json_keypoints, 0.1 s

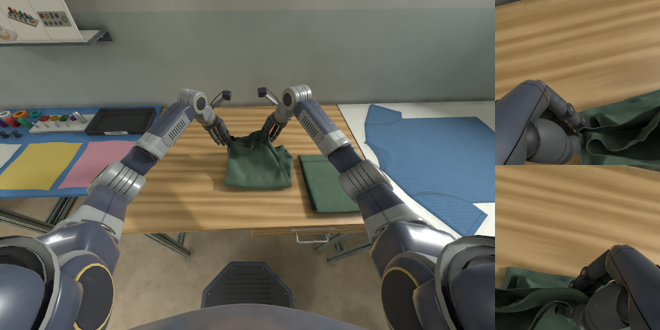R 623 -60 233, -32 44 -84, 90 -14 -42, 0, tips 12 37 125, 23 51 125, 5 53 128, -13 47 122, -27 49 109. L 615 77 227, -32 -45 -84, -90 -15 42, 0, tips 13 -42 124, 23 -54 127, 1 -50 127, -13 -47 122, -28 -49 110. Base. Head 0 54. Camera 108 0 766, 58 0 -82, 0 -100 0
{"right": {"points": [661.8, -113.3, 333.4, 614.3, -58.9, 237.0, 632.4, -61.8, 228.6], "thumb": [12.2, 36.9, 125.0], "index": [22.5, 51.0, 125.3], "middle": [4.7, 53.3, 128.2], "ring": [-12.9, 47.2, 122.1], "little": [-27.5, 49.1, 109.4]}, "left": {"points": [652.9, 131.3, 327.5, 606.0, 76.0, 231.3, 623.9, 79.0, 222.9], "thumb": [13.1, -42.3, 124.1], "index": [23.1, -54.0, 126.8], "middle": [1.3, -49.7, 127.3], "ring": [-12.9, -47.4, 122.0], "little": [-28.0, -49.1, 109.6]}, "base": [0.0, 0.0, 0.000], "head": [-0.001, 0.950]}

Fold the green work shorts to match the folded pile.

{"right": {"points": [675.9, -115.6, 317.5, 626.6, -61.0, 222.2, 644.3, -64.1, 213.4], "thumb": [20.1, 76.1, 105.2], "index": [18.8, 32.6, 116.0], "middle": [5.1, 36.6, 119.1], "ring": [-12.8, 46.9, 121.9], "little": [-27.1, 49.3, 109.3]}, "left": {"points": [665.2, 132.7, 311.9, 617.1, 76.9, 216.6, 634.7, 80.3, 207.9], "thumb": [19.7, -76.6, 105.2], "index": [18.6, -30.6, 116.0], "middle": [5.5, -36.7, 120.1]}, "base": [0.2, 0.0, 0.000]}
